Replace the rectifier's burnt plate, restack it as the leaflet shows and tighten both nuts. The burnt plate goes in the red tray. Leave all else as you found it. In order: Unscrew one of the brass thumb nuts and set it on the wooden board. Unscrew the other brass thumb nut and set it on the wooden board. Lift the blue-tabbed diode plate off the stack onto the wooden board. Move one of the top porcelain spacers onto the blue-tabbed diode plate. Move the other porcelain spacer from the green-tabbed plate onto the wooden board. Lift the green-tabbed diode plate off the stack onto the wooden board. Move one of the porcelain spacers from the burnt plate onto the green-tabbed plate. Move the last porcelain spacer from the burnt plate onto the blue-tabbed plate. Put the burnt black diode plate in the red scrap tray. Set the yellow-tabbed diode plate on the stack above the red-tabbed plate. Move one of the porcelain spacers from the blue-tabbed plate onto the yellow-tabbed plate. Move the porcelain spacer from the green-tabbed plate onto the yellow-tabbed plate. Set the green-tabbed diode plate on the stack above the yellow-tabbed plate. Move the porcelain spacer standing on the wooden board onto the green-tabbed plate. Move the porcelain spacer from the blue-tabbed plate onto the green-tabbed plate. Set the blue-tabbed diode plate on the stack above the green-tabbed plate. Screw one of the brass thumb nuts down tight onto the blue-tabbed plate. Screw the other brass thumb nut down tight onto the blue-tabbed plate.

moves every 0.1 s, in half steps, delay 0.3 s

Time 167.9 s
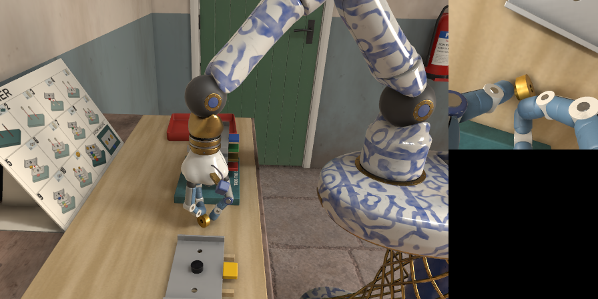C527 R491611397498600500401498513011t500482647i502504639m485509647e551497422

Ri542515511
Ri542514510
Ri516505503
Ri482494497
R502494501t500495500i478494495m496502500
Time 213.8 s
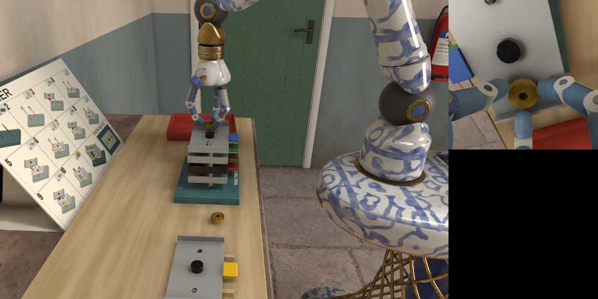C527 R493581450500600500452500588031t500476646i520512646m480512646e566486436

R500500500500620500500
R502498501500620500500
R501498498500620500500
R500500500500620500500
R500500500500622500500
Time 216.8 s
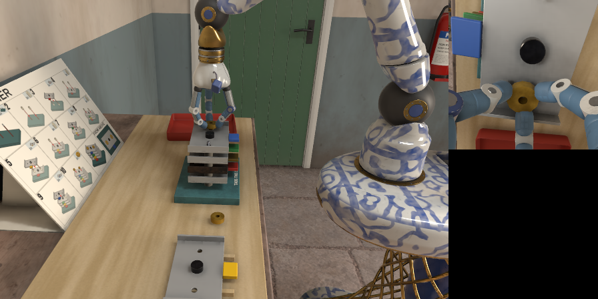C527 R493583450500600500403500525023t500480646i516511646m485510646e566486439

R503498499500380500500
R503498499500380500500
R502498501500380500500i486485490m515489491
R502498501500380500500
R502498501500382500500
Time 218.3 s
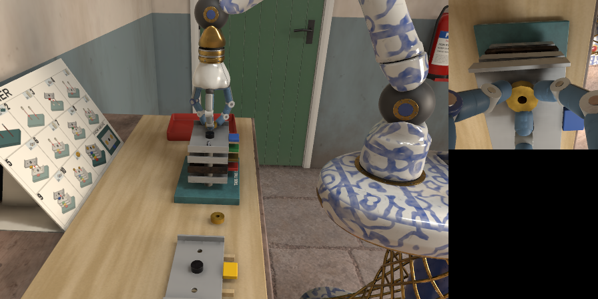C527 R493583450500600500582500443023t500480646i517510645m485510646e567487449

R499490502500552500500i501500500m499500500
R499494502500596500500t500499499
R500500500500618500500
R500500500500620500500
R500500500500620500500
R500500500500620500500t500501500m500500499
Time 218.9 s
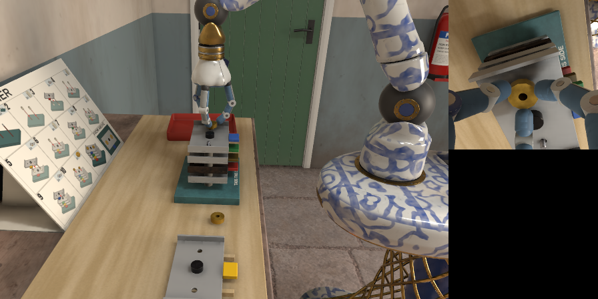C527 R493581450500600500547500412025t500478646i518510646m483510646e568486446

R500500500500620500500
R500500500499620502500
R500500500499620502500
R500498500500620500500i501501500
R500498500500620500500m499501501
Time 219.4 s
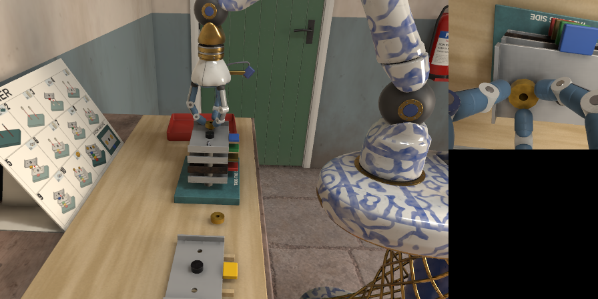C527 R493581450500600500441500419025t500479645i518510646m483510645e567486443

R500500500500618500500t500499501m498501501
R500500500497620501500t500498501i501501500m497501501
R500500500499620502500
R502500501500618500500i501501500
R502498501500620500500
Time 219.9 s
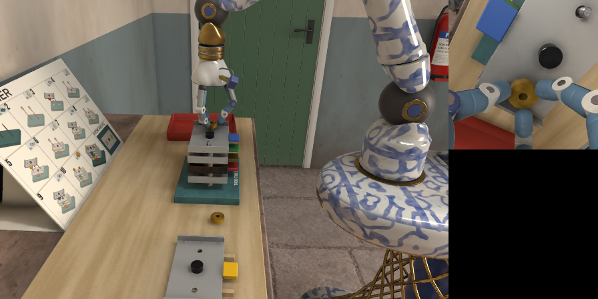C527 R493581450500600500402500518027t500478646i519511646m482511646e567486439

R500498500500622500500t500499500
R500500500500620500500
R500500500500618500500
R500500500500612500500
R500500500500570500500
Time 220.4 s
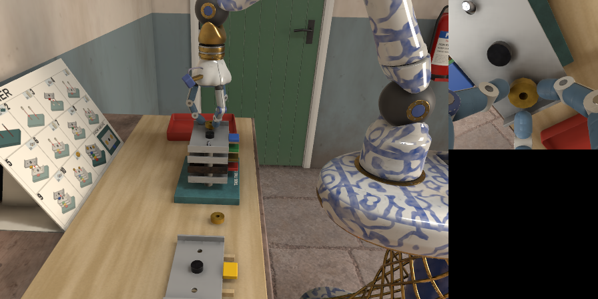C527 R493581450500600500473500596030t500477646i520512646m480511646e566486435

R500500500500526500500
hold
hold
R500508500t500502500i499499500m502499500
R500514500500490500500t500504500i497498500m503498500
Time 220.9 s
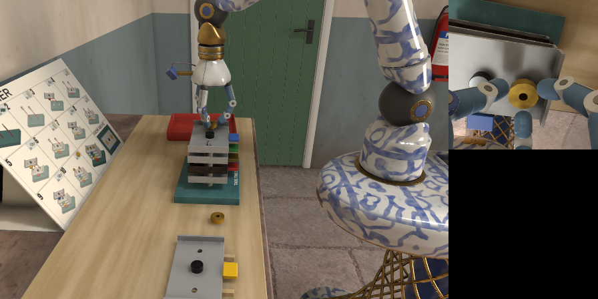C527 R493581450500600500538500593031t500476646i520512646m480511646e566486434

R500510500500450500500t500504500m503498500
R500502500500406500500t500499500i497498500m503498500
R502500501500384500500t500502499i497498499m504499499
R500500500500380500500t500508497i490494495m511495495
R500498500500378500500t500514494i484489491m517491490
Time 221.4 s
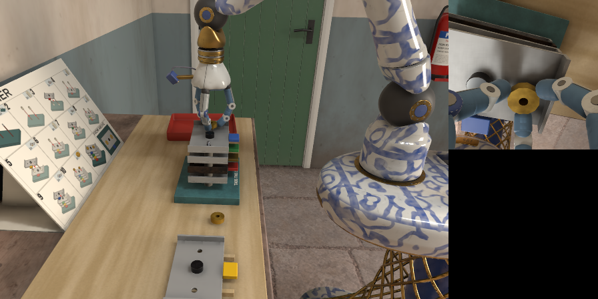C527 R493583450500600500513500599026t500479647i518511646m481510647e565487435

R500498500500380500500t500514493i483488489m518490489
R500498500500380500500i484488490m517490490
R501498498500378500500t500513494
R501498498500380500500
R501498498500378500500i485487491
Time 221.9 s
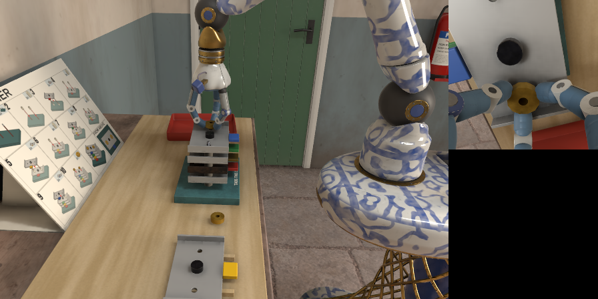C527 R493583450500600500417500555023t500480646i516512646m484509646e566486439

R501498498501380498500
R501498498501378498500
R502498501500378500500
R502498501500380500500
R502498501500380500500
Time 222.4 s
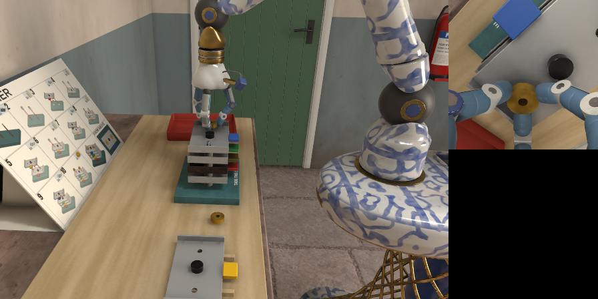C527 R493583450500600500414500449023t500480646i515512645m483509646e567486442

R502498501500380500500
R502498501500380500500
R500496500500382500500
R500496500502380501500
R500496500502386501500
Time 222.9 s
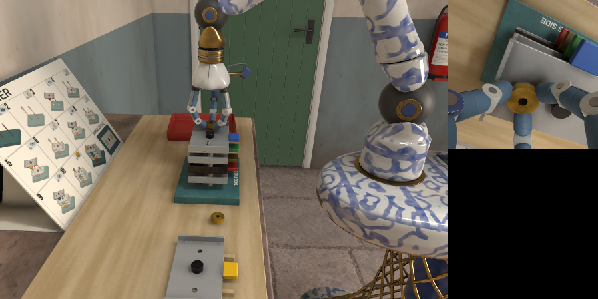C527 R493583450500600500498500400023t500480646i515512646m484509646e567487446

R500496500500430500500
R500498500500474500500
Rt500512495i488489493m513492493
R500500500500500500500t500510496i491491495m510493495
hold
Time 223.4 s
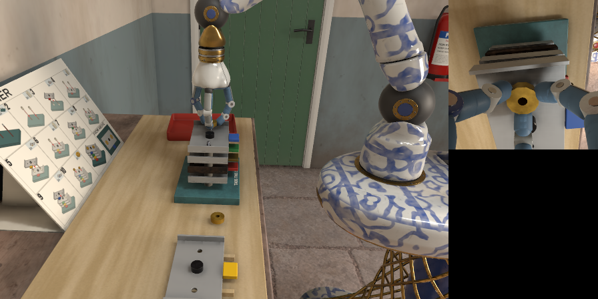C527 R493582450500600500582500443023t500480646i516511646m484509645e568487449

R500498500
R500494500i490491494
R501488503500502500500
R501474513500516500500
R503464528500530500500
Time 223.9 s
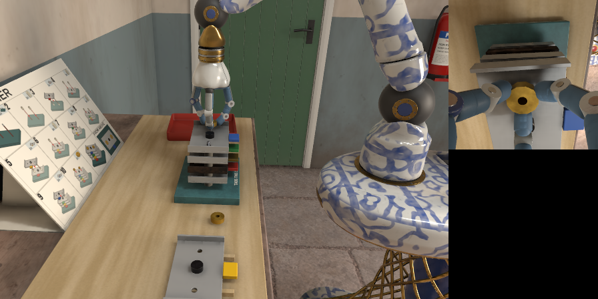C527 R493582450500600500582500443023t500479646i517510646m484509645e568487449

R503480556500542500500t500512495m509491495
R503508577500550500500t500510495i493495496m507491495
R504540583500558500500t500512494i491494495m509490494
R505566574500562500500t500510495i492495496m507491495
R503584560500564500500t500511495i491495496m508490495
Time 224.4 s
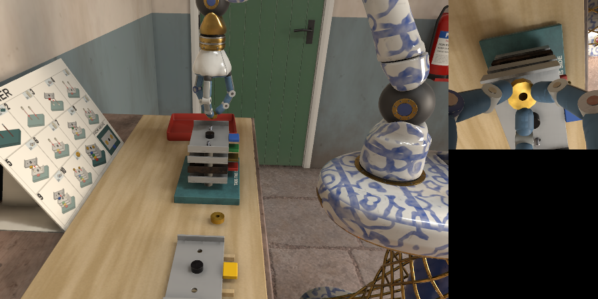C527 R493577459500600500566500425021t500480646i515508645m485510645e569486451

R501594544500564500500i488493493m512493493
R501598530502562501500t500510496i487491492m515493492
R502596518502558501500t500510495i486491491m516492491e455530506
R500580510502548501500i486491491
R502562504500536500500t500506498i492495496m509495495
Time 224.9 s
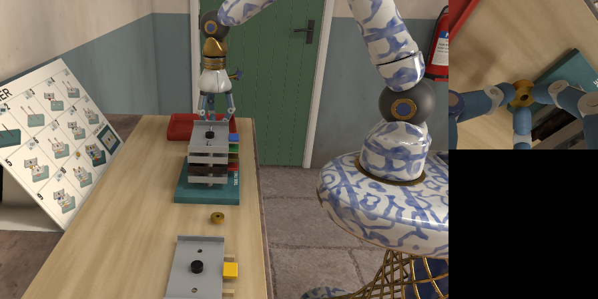C527 R494598475500600499513499401018t500483644i514510645m485508645e560493457

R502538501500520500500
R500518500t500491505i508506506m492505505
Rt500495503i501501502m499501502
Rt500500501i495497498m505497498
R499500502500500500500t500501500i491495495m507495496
